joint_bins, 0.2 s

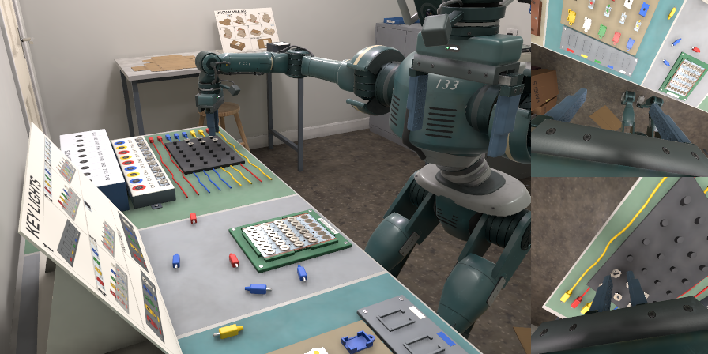R joints 87 90 -81 87 -90 97 -139, 363 -578 53, -1 0 -100, 70 72 -1, 26. L joints 145 44 -122 75 -56 108 -154, 456 322 308, 0 0 -100, 0 -100 0, 110. Torso joints 250. Base. Camera 950 663 501, -48 -77 -41, -84 54 -3

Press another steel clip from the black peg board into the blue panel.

125 129 126 125 128 123 115 61 128 128 128 128 128 128 128 255 128 128 128 128
